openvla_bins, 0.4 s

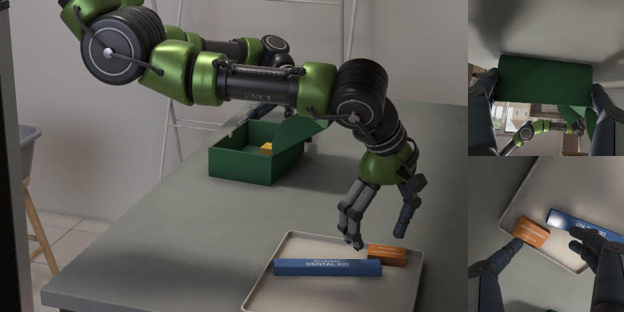R 216 116 1141, -8 93 36, -89 10 -44, 66, tips 0 -43 146, 12 41 146, -12 41 146. L 89 -51 1638, -29 79 -54, 94 13 -31, 126, tips 0 74 145, 12 -71 147, -12 -76 145. Base. Camera 558, 2 -94 -35

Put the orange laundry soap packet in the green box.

134 125 133 141 179 147 135 128 128 128 128 128 128 128 128 128 128 128 128 128 128 128 234 128 128 128 128 128 128 128 128 128 128 128 128
